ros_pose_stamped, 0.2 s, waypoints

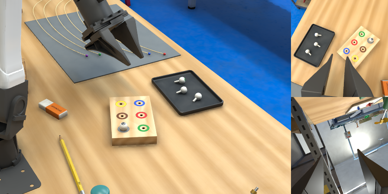R 271 -320 120, 94 27 -22, -24 96 15, 75. L 345 339 100, 21 -61 -76, -98 -12 -17, 29. Camera -80 -358 548, 46 70 -55, 84 -54 2
right_pose: {position: {x: 0.2707, y: -0.3204, z: 0.1200}, orientation: {x: -0.049, y: 0.780, z: 0.138, w: 0.608}}
right_gripper: {position: 0.0750}
left_pose: {position: {x: 0.3455, y: 0.3387, z: 0.0997}, orientation: {x: 0.682, y: -0.645, z: 0.306, w: 0.161}}
left_gripper: {position: 0.0290}

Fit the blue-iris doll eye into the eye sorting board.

left_pose: {position: {x: 0.3699, y: 0.3309, z: 0.0954}, orientation: {x: 0.613, y: -0.740, z: 0.237, w: 0.144}}
